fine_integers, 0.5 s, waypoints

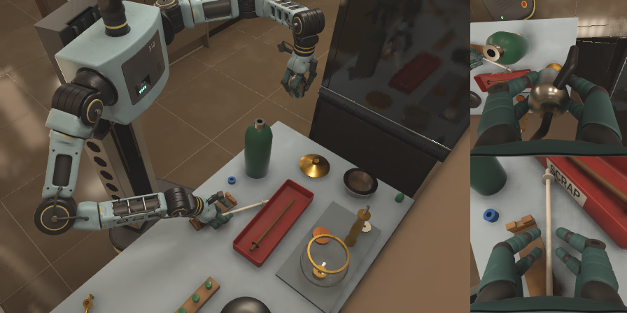R 415 -152 29, 43 50 -76, 63 -76 -14, 21, tips 19 -19 131, 19 19 131, -19 19 131, -19 -19 131. L 537 185 333, 0 0 -100, 40 91 0, 28, tips 19 23 130, 19 -22 130, -19 -22 130, -19 22 130. Base. Camera 677 -713 1041, -24 60 -76, 93 36 0
41523,-15196,2949,-25140,-8345,-8496,2136,1853,-1892,13060,1857,1864,13075,-1857,1892,13095,-1857,-1882,13117,53668,18516,33286,-6480,-30723,-36,2798,1923,2259,13008,1857,-2159,12961,-1857,-2169,12995,-1857,2167,12952,0,0,0

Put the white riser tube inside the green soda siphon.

41527,-15249,2815,-25158,-8355,-8490,1229,1853,-1360,13061,1857,1332,13075,-1857,1252,13096,-1857,-1294,13072,53647,18525,33340,-6480,-30723,-21,1280,1731,-437,11811,2657,1941,10161,-1057,1829,10499,-1157,-1932,10071,0,-2,0
